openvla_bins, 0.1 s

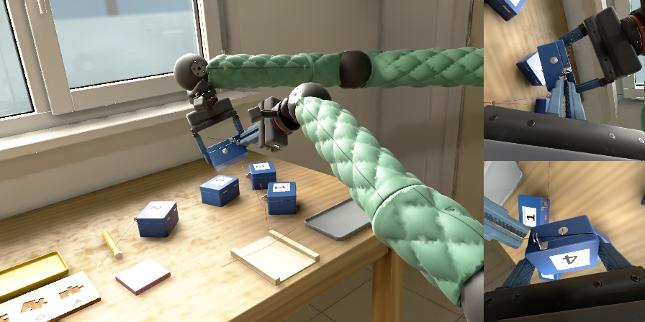R -39 -27 1002, 39 90 20, -90 41 -10, 90. L 11 -54 961, -61 29 73, 1 -93 38, 6. Camera 448, -9 -94 -33

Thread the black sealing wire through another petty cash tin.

128 128 128 128 128 128 184 131 127 125 128 128 128 19
